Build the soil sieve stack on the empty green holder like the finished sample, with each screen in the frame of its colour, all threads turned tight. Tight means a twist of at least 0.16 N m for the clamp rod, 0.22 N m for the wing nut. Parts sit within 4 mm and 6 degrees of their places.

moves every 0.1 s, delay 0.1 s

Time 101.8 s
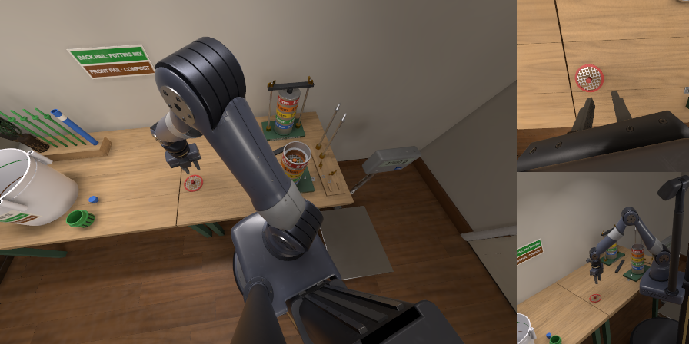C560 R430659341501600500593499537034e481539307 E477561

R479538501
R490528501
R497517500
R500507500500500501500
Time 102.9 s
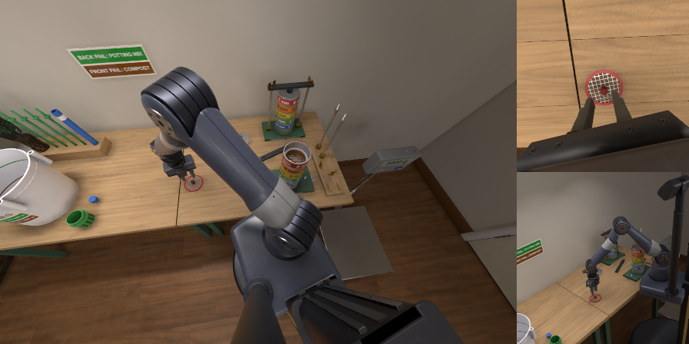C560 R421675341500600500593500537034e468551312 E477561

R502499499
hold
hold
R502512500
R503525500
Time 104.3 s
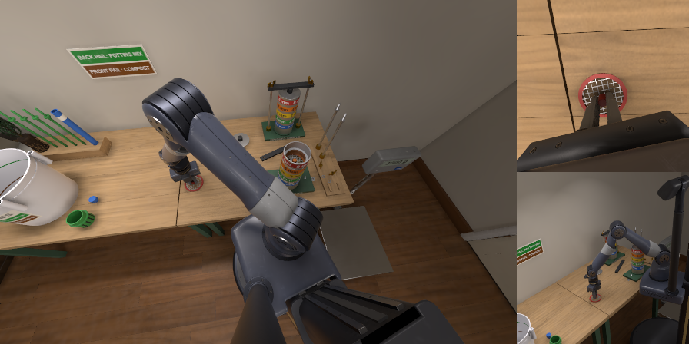C560 R422686341500600500593500537015e463558316 E477561

R513475499
R525462498
R536454497
R544451497
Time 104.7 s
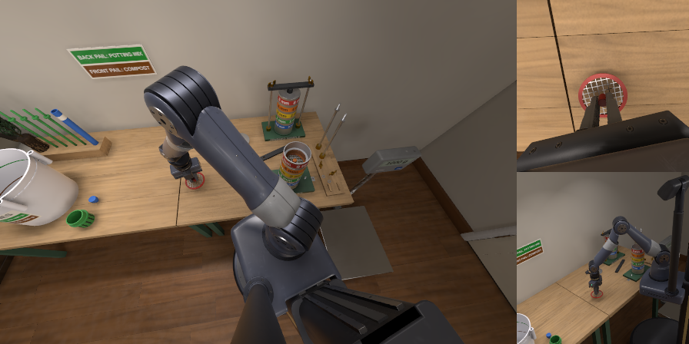C560 R428676340499600500593501537015e470549313 E477561

R548452498500500499500
R549453498
R551454499
R553456500
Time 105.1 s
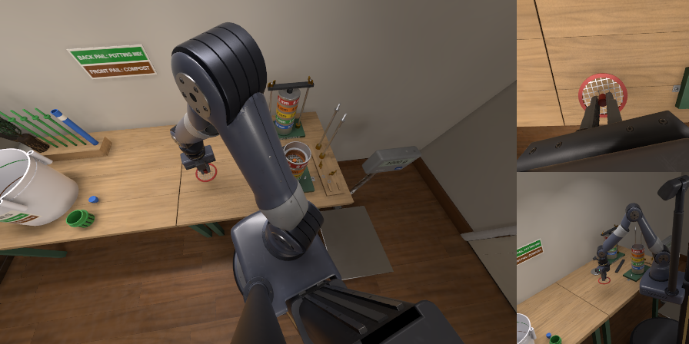C560 R448655339499600500593501537015e491533304 E477561

R555457501
R555460503
R558462505
R559466506
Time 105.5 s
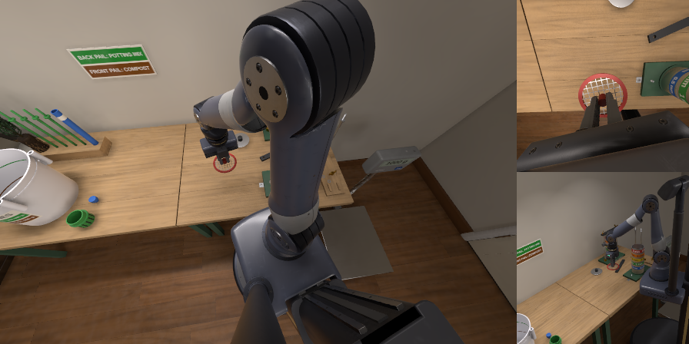C560 R471637340499600500593501537015e513524290 E477561

R561470507
R564475507
R566479507
R567484505
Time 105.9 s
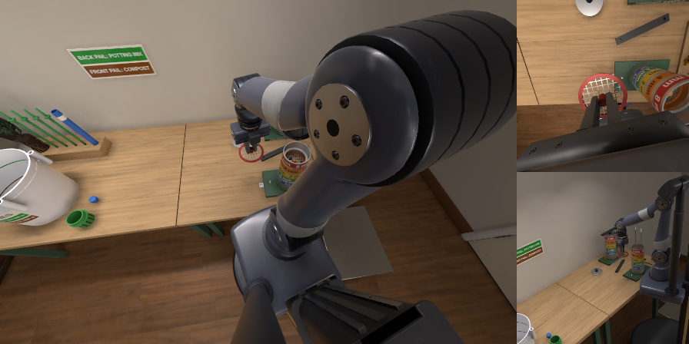C560 R497623342499600500593501537015e524522274 E477561

R565488502
R560494499
R551499497
R535505497
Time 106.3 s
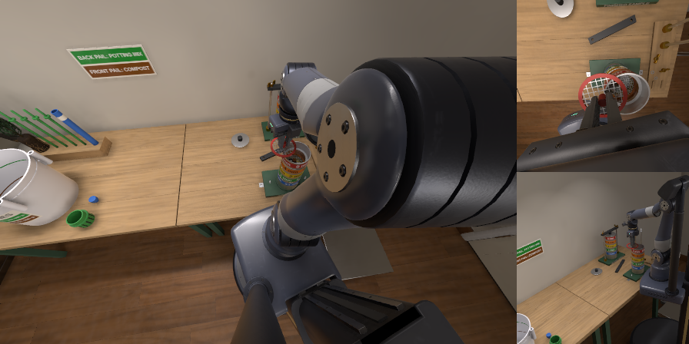C560 R525618343499600500593501537015e523522267 E477561

R520509499
R510507500
hold
hold
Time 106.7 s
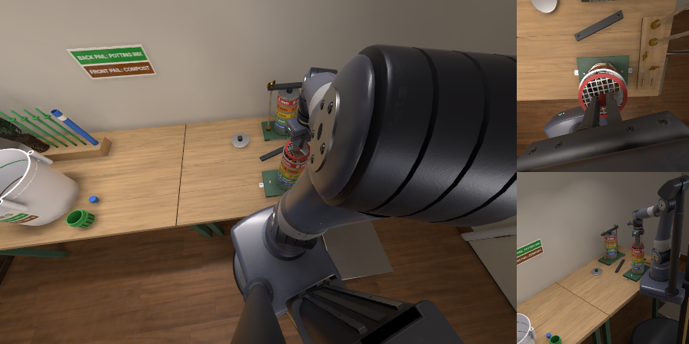C560 R535621342500600500593500537015e522522269 E477561

hold
hold
hold
R499500501
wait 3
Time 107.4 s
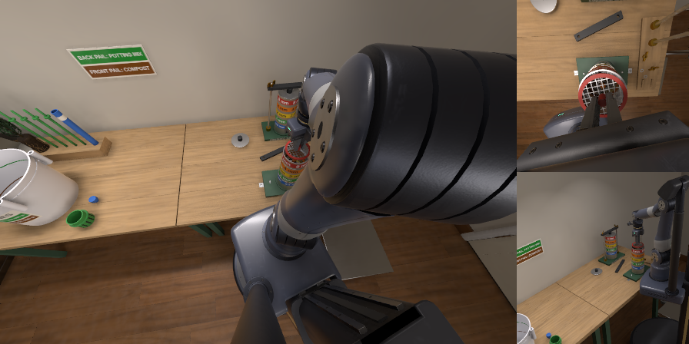C560 R535621342500600500593500537015e522522269 E477561

R501503500
R501505499
R500506499
R500507500
R500512500
